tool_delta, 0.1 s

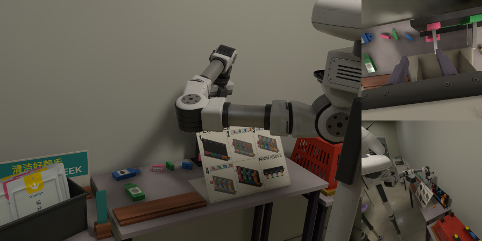R 135 446 1356, -13 97 22, 87 0 49, 57. Base. Camera 702, 1 34 94, 100 -4 0

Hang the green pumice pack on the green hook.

R491439506500495500500 B500500500
